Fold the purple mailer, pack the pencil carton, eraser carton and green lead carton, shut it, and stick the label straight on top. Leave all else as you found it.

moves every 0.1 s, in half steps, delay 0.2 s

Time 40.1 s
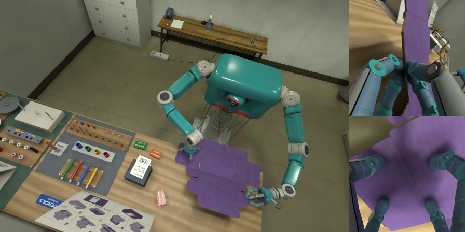C558 R544764348500600499507499400070t500458623i542500622m500542623r459500622e505712409 L614740279401505485495400503000t500505623i510500623m500492624r493500622e708737346

Ri500500502 Lt499476481i476498484m498534470
Rt500500501m500500501r499500502 L498500495t499476481i476498484m498534470
L498500495501500498500t499476481i476498484m498534470
L498500495t499476481i476498484m498534470
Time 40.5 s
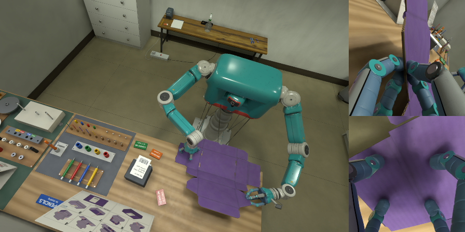C558 R544764348500600499507499400070t500458623i542500623m500542623r459500623e505712409 L614740278401505485494400503000t500505623i510500623m500492624r493500622e708737346

Lt499476481i476497484m498534470
Lt499476481i476497484m498534470
Lt499476481i476497484m498534469
Rm500500501 L501492509489504502500t499476481i476497485m498534470
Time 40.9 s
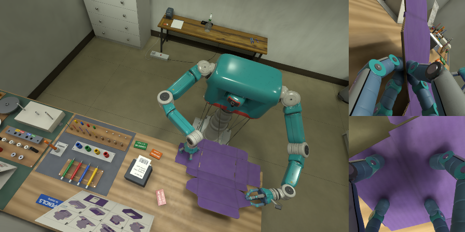C558 R544764348500600499507499400070t500458623i542500623m500542623r459500623e505712409 L614740278401506486494400503000t500505623i510500623m500492624r493500622e708736346

Rr498500502 L504480529473514505500t499476481i476497485m498534470r528500477
L508474543460522505500t499476481i476497485m498534470
L507476547456524504500t499476481i477497485m497534470
L506480549455526501500t499476481i477497485m497534470
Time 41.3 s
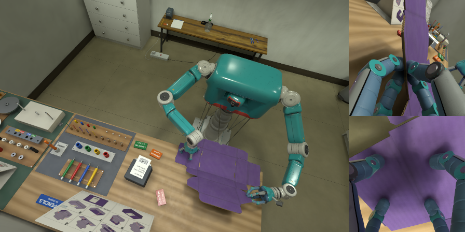C558 R544764348500600499507499400070t500458623i542500623m500542624r459500623e505712409 L616736283400501493498402520000t500505623i510500624m500492624r493500622e710738347

L508486549456528499500t499475481i477497485m497534470
Rm500499500 L507490547456530497500t499475480i477497485m497534469
Rm500500499 L505494546460532500500t499475481i477497486m497534470
L504498544460534505500t499475481i478497486m497534470
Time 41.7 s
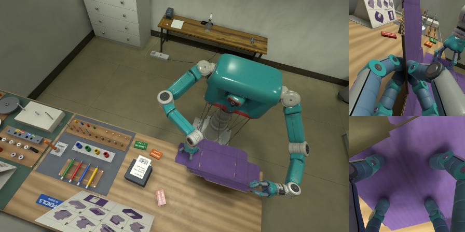C558 R544764348499600499507499400070t500458623i542500623m500542624r459500623e505712409 L619732293401499511506414551000t500505623i509500623m500492624r493500622e712738348

Rr497500501 L502502541461534507500t499475480i478497486m497534469
L502506543462534506500t499475480i478497486m497534469
L501510545459532502500t499475480i478497486m497534469
R499532502 L500512547457530502500t499475480i478497486m497535469r528500476
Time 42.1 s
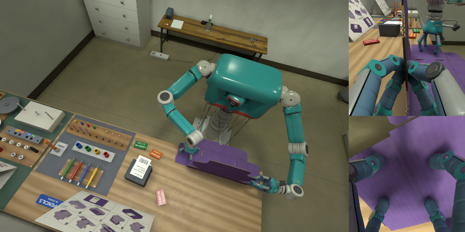C558 R544764348500600499507499400070t500458624i542500623m500541623r459500623e505712409 L622730302405499532525434571000t500505623i509500623m500492624r493500622e709738347

L500514547456528504500t499475480i478497486m497534469
Rt500500499 L500518547457526502500t499475480i479497487m497534469
R499532502 L500522547456524499500t499475480i479497487m497534469
L498526546452522498500t499475481i479498487m497535470
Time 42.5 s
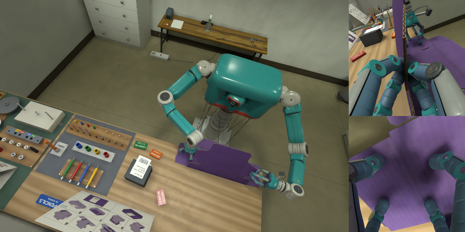C558 R544764348500600500507500400070t500458623i541500623m500542623r458500623e505712409 L625732312412507548542461582000t500505623i509500623m500492624r493500622e710738347

Ri502500501 L499530544453520496500t499475480i479498487m497535469
Rt500500501i502500502 L497532544453518496500t499475480i479498487m497534469e525498509
Ri503500502 L498536542453516496500t499475480i479498487m497534469
L496532530462510495500t498475480i479498487m497534469
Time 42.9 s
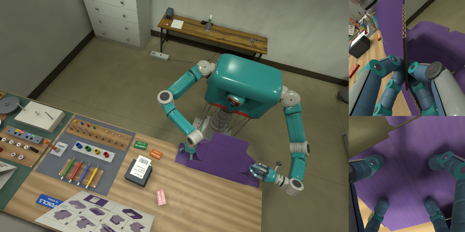C558 R544764348500600498507498400070t500458623i541500623m500541623r457500623e505712409 L628736321419523554554492584000t500505623i509500623m500492624r493500622e714738349

Rm500501501 L493522514481504493500t498475480i479498487m497535469r529500475
L487508493506498494500t498475480i479498487m497535469
Ri504500502r499500502 L484494473532490494500t498475480i479498487m497535469
Rm500501500 L481486457549484494500t498475480i479498487m497535469
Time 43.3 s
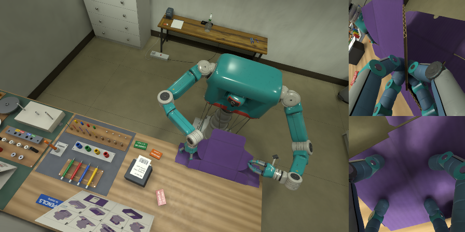C558 R544764348500600498507498400069t500459623i541500623m500541624r458500623e505712409 L628739325422531553558505582000t500505623i509500623m500492624r494500622e716738350

L479482452553482495500t498475480i479498487m497534469
Rr499500501 L479486450551482493500t498475480i479498487m497534469
Ri504500501r499500501 L479488450551480493500t498475480i479498487m497535469r527500477
Ri504500501 L479492450550478490500t498475480i479498488m497535469
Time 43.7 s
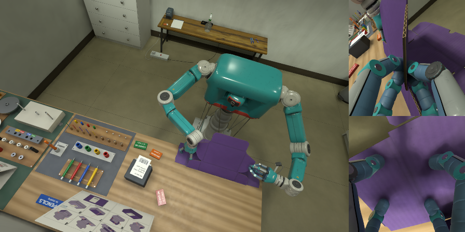C558 R544764348500600499507499400070t500459623i541500623m500542624r458500623e505712409 L626734316417514553549474583000t500505623i509500623m500492624r494500622e711737347

Rt500499500 L478494450550476490500t498475480i479498488m497535469
L476498449550478490500t498475480i479498488m497535469
Ri505500501 L476506449552482491500t498475480i479498487m497535469
L474512446553486489500t498475480i479498487m497535469
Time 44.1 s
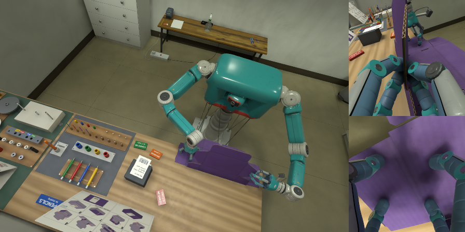C558 R544764348500600499507499400070t500458623i541500623m500542623r458500623e505712409 L623731305410501543535443575000t500505622i509500623m500492624r493500622e707736345

L474516446553486489500t498475480i479498487m497535469
Ri505500502m500499500 L472516448553486489500t498475480i479498487m497535469
L472516448553486489500t498475480i479498487m497535469
L476514460541490491500t498475480i479498488m497535469
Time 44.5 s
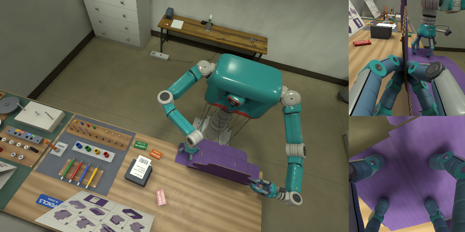C558 R544764348499600499507499400070t500458623i541500623m500542623r458500623e505712409 L620732293406492532524417551000t500505623i509500623m500492624r493500622e699733343

L483510481t498475480i479498488m497535469
L489506496t498475480i479498487m497535469
L489504500503500497500t498475480i479498487m497535469
Ri506500502 Lt498475480i479498487m497535469
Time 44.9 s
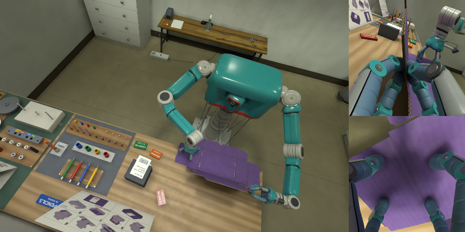C558 R544764348500600499507499400070t500458623i541500623m500542623r458500623e505712409 L618733288404490526520409537000t500505623i509500624m500492624r493500622e695731341

Lt498475480i479498487m497535469
L497500497500500500500t498475480i479498487m497535469
Lt498475479i479498487m497535468
Rr499500502 L496500499t498475479i480498487m497535468
Lt498475479i480498487m497535468
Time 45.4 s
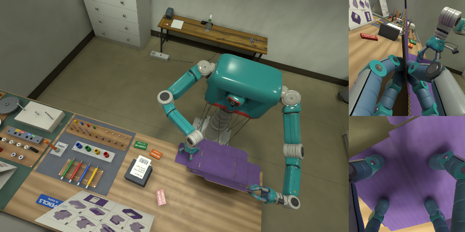C558 R544764348500600499507499400070t500458623i541500623m500542623r458500623e505712409 L618733288404489526520409536000t500505623i509500624m500492624r493500622e695731341

Lt498475479i480498487m497535468
Lt498475480i480498488m497535469
Ri507500502 L499500497t498475480i480498488m497535469
Rt500499501 Lr527500478
Lm500535468r526500478
Lt500476480
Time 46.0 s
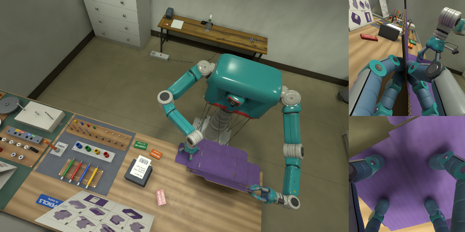C558 R544764348500600499507499400069t500458623i541500623m500541623r458500623e505712409 L618733288404489526520409536000t500505622i509500624m500492624r493500622e695731341

L497500497500500500500t500478482i482500489m500533472r523500480
Lt500490493i491500496m500517490r510500493
Rm500501500 Lt500502500i501500500m500499500r497500501
Rt500499500 L498500499t500504500i502500500m500498500r496500501
Lt500504500i503500500m500497500r495500501
Lt500504500i503500500m500497500r495500500
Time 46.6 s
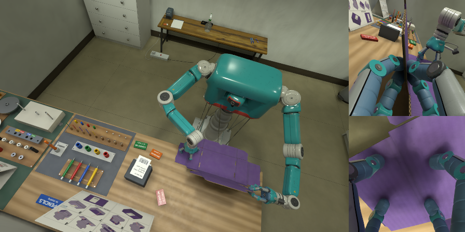C558 R544764348500600499507499400069t500458624i541500623m500541623r458500623e505712409 L618733288404489526520409536003t500507623i511500624m500491624r491500622e695731341

Lt500510500i509500499m500491499r490500500
Lt500518500i517500499m500483498r483500500
Ri508500502 Lt500523500i522500499m500477499r477500500
Lt500526500i526500500m500474500r473500501
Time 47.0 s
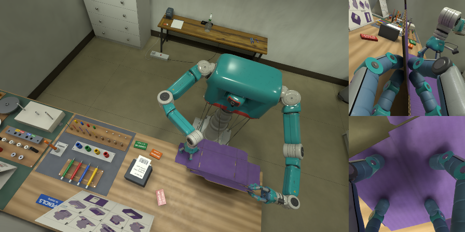C558 R544764348500600499507499400070t500458623i541500623m500542623r458500623e505712409 L618733288404489526520409536017t500515623i516500623m500485624r484500623e695731341

Lt500526500i527500500m500473500r472500500
Rr498500501 Lt500525500i527500500m500474500r473500500
Li517500500r483500500
Ri508500501 Lt500508500
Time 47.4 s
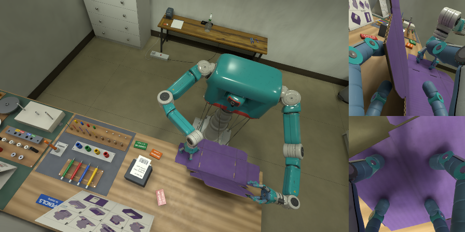C558 R544764348500600499507499400070t500458623i541500623m500542623r458500623e505712409 L618733288404489526520409536078t500547623i545500624m500456623r454500624e695731341

hold
Rt500498500
Rm500499500 Lm500499500
hold
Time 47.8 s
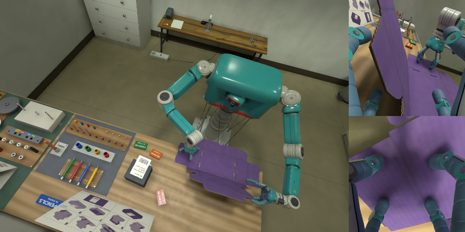C558 R544764348500600499507499400070t500458623i541500623m500542623r458500623e505712409 L618733288404489526520409536103t500559623i558500624m500442623r441500624e695731341

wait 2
Ri509500502r498500502
L503502497501498498500
L509504499501496496500
L518504498501494496500
L527500495499494496500
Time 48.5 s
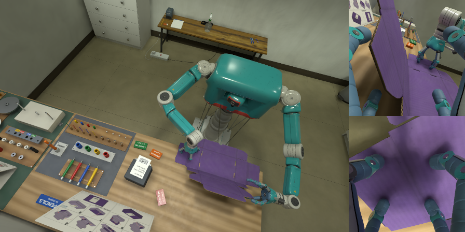C558 R544764348500600499507499400070t500458623i542500623m500542623r459500623e505712409 L619733288403490524518409536104t500559623i558500624m500442623r441500624e697732342

Rt500499500 L538498494499492496500
L544496495499490496500
Rr497500502 L533498497499492497500r500500499
L513498498
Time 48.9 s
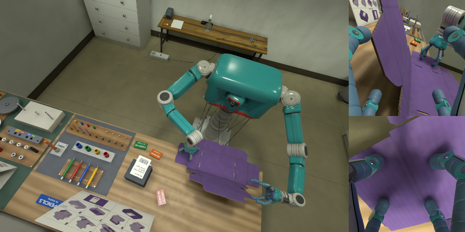C558 R544764348500600499507499400070t500458623i542500623m500542623r459500623e505712409 L626733287402493518513408537104t500559623i558500624m500442623r441500624e706734344

hold
hold
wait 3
Rr496500502 Le512486496
Rt500500501 Le520474492
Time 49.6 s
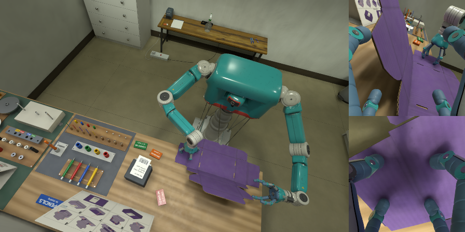C558 R544764348500600499507499400070t500458623i542500623m500541623r459500623e505712409 L628733287402494517512408538104t500559623i558500624m500442623r441500623e709735345

Le520470490
Le516472491
Le514470490
Le512470491
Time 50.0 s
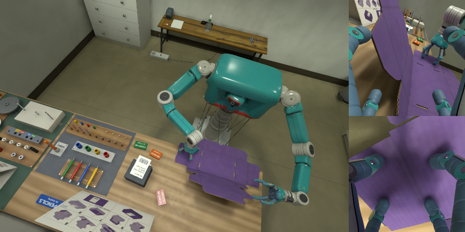C558 R544764348500600499507499400070t500458623i542500623m500541623r459500623e505712409 L628733287402494517512408538104t500559623i558500624m500442623r441500623e712729343

Le510470491
Rm500501500r495500502 Le507470492
hold
hold
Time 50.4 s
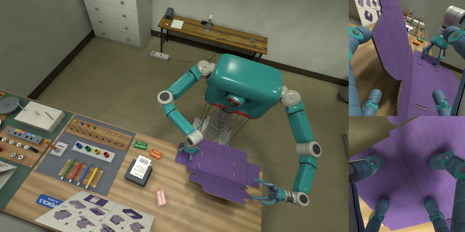C558 R544764348500600499507499400070t500458623i542500623m500541623r459500623e505712409 L628733287402494517512408538104t500559623i558500624m500442623r441500623e714722341

hold
R484508490503494499500t500494500i515500501m500506500r489500501 L498496518498496476500e547462506
R471484479503488499500t500489499i520500500m500509500r483500500 L499494540495490454500e583426512
R491472471498480499500t500491499i518500499r481500500 L503492552494488445500e578404513
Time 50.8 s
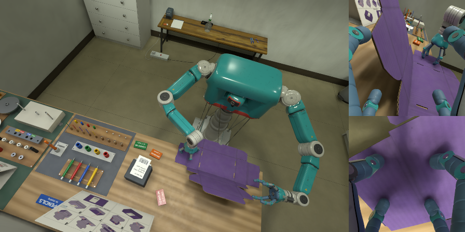C558 R544764348500600500507500400071t500458624i542500623m500542623r459500623e505711408 L628733287401496516510408538104t500559623i558500624m500442623r441500623e718719341

R530466470497472501500t500496500i502500499r492500499 L501494558494488445500e554398511
R564478470497466501500i493500499r503500499 L501494556494488445500e535386510
R583492470500462500500t500501500i491500500r506500499 L501496556494488445500
R585508475500464500500i494500500r505500500 L501494556493490442500
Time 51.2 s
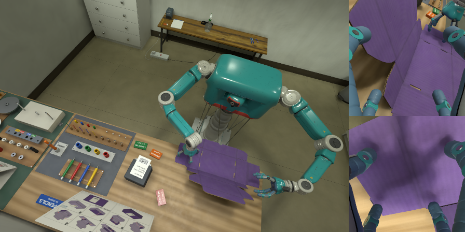C558 R545759341500600500524500403088t500448623i559500623m500550623r443500624e510708403 L629734298407536507470414542104t500559623i558500624m500442623r441500623e731697343

R576520478500470500500 L499496557495490443500
R547524487498482499500 L497496556495488443500
R518524496 L496498558495486443500
R502522501 L492500565494480445500
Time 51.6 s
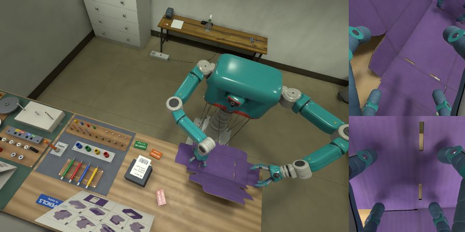C558 R562762336500600501547501411088t500449623i551500623m500551623r449500623e522710395 L629734309429571497435436542104t500559623i558500624m500442623r441500623e727672345

R499518502 L487506572492476451500
R499526502 L478516573491468465500e406422507
R499532502t500498500i498500500m500499500r502500500 L470524572491464482500e409446504
R499536502t500503500i492500500m500493500r508500500 L465530575491460495500e423486490
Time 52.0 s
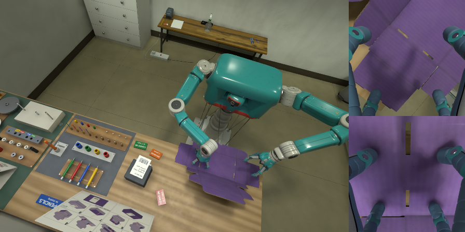C558 R563764335500600499547499412088t500449623i551500623m500551623r449500623e522711395 L629736324462591484411469533104t500559623i558500624m500442623r441500623e710653346

Rt500507500i487500500m500487499r513500500 L461534575492458504500e431526473
Ri489500501m500489500r511500501 L455536573490456511500e418542469
Rt500505501i492500502m500493501r508500501 L451538578489454513500
Rt500504501i494500502m500498501r506500501 L449538584489452513500
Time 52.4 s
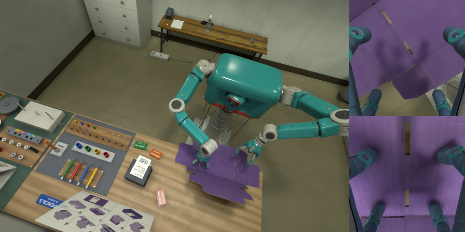C558 R563764335500600499548499412085t500449622i551500622m500548622r449500622e522711395 L622743340472591468404473508104t500559623i558500624m500442623r441500623e693655342

Rt500503501i495500502m500500501r505500501 L448540586489450513500
Rt500502501i496500501m500501501r504500501 L451542578487454512500e343554525
Ri497500501r503500501 L457548557483462513500e359558537
Rt500501500i498500501m500502501r502500501 L467552528478472513500
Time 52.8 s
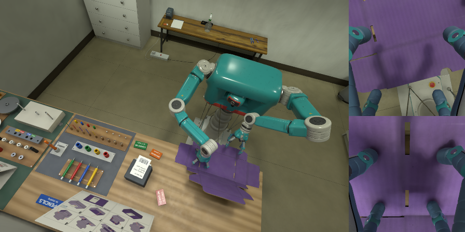C558 R563764335500600499548499412083t500450623i551500622m500547623r449500622e522711395 L612751358478584451409464478104t500559623i558500624m500442623r441500623e661665343

L479550493480484510500
L486544467485496505500
L488540457493500502500
Ri499500501m500503501r501500501 L488528457497500501500
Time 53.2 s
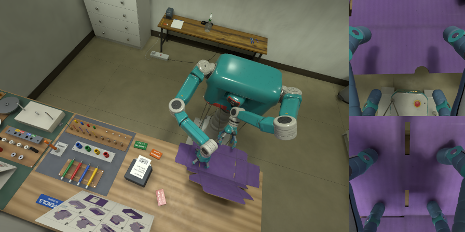C558 R563764335500600499548499412083t500450623i551500622m500547623r449500622e522711395 L606761362481574435417453470104t500559623i558500624m500442623r441500623e646676348

L491496467
L495468479e513466500
Rt500500501 L496452488e514456503
L496446488
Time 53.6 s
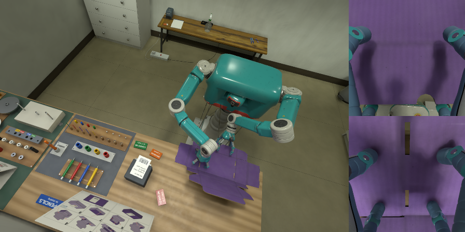C558 R563764335500600499548499412083t500450623i551500622m500547623r449500622e522711395 L604764354480572434418451471104t500559623i558500624m500441623r441500623e648676347

L496446482505500498500
Rm500503500 L493452476512500496500r501500501
L492466469524500492500m500502500r502500501
L491480467534500489500
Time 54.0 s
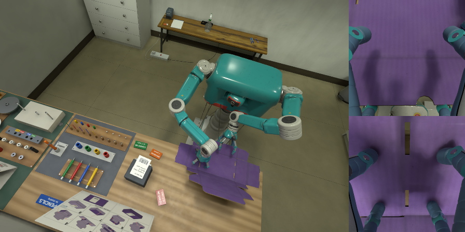C558 R563764335500600499547499412083t500450623i551500622m500547623r449500623e522711395 L603754352481574436417453470105t500559623i558500624m500440623r440500623e654667346

L491488465540500489500
L491494465542500489500m500504501r504500501
L491500465543500488500
L491506465543502488500
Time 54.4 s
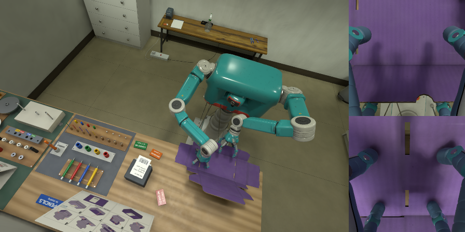C558 R563764335500600499547500412083t500450623i551500622m500547623r449500623e522711395 L601751347487589456414468460106t500559623i558500624m500439623r439500623e665666341

L491516467543502488500m500504500r505500500
L494528470540500489500m500505500
L497540480531500490500r505500500
L498544489522500493500m500505501
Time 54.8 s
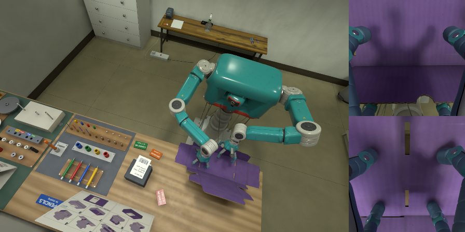C558 R563764335500600499547500412083t500450623i551500622m500547623r449500623e522711395 L600753341496599485412489453106t500559623i558500624m500440623r440500623e668674338

L499544496514500496500
L500540500507500498500
L501534498
L501532496501500498500r501500501
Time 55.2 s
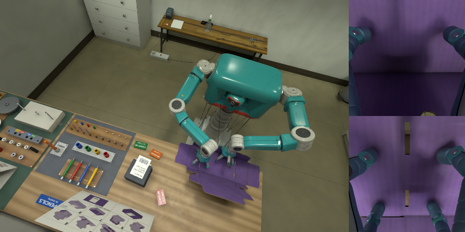C558 R563764335500600499547500412083t500450623i551500622m500547622r449500623e522711395 L599760341499600500412499453103t500559623i558500624m500442623r443500623e667681337

L501528496m500502501
L501528498r500500501
L501530498m500500501
L501534498r499500500
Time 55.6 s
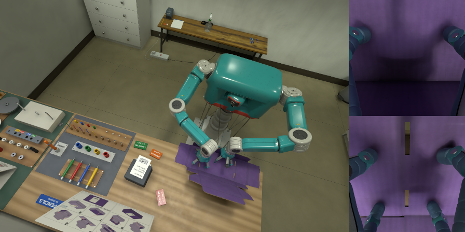C558 R563764335500600499547500412083t500450623i551500622m500547622r449500623e522711395 L600764341500600499412500452102t500559623i558500623m500443623r443500624e666683337

Li500500501
Lm500500499
Lm500499499r499500499
hold
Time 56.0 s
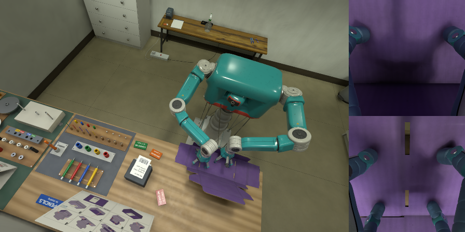C558 R563764335500600499547500412083t500450623i551500622m500547623r449500623e523711395 L599765341499600497412498452102t500559623i559500622m500443624r443500624e666683337

L501532496r499500499
L501536496i499500502m500499500
L501540496r499500500
hold
hold
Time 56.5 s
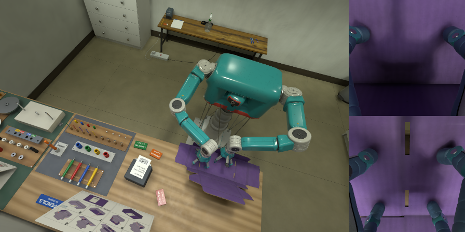C558 R563764335500600499547500412084t500450623i551500622m500547623r449500623e523711395 L599765341499600496413497452103t500558623i560500622m500441623r441500623e666683337

R494498504
R490468505t500499500i500500501m500504501r500500501
R490462499t500497499i503500500m500504500r498500500 Li498500503
R497480497t500497500m500504500r497500500 Lt500501501
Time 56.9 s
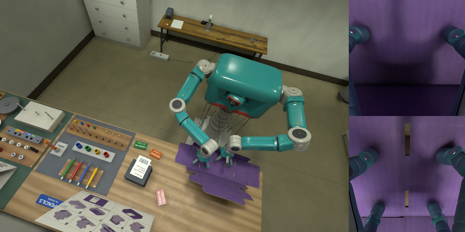C558 R562763336500600500548500412086t500450624i550500623m500549623r449500623e521710395 L599765341499600495413497451104t500558623i560500622m500441623r441500623e666683337

Ri503500500 Lr501500501
Rt500499500m500502500 Li497500503
hold
hold
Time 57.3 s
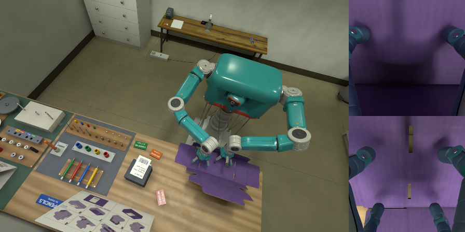C558 R562759336500600499547500412093t500447623i553500623m500553623r447500623e521708395 L599765340499600494413496452104t500558623i559500623m500441623r441500623e666682337

R498504495
R496506492
R496506492
R496504492 Li497500502
